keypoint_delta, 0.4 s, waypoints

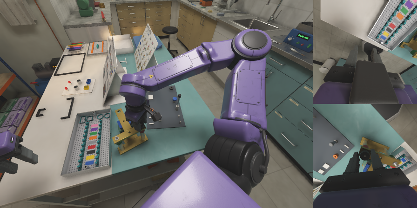R -68 457 284, 0 100 0, -46 0 -89, 36. L -402 399 111, 0 100 0, 86 0 51, 42. Base. Head -40 49. Camera 600, 0 75 66, 100 0 0

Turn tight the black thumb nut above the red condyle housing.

R501500500491500484508500516 L500500500500500500500500500 B500500500 E500500
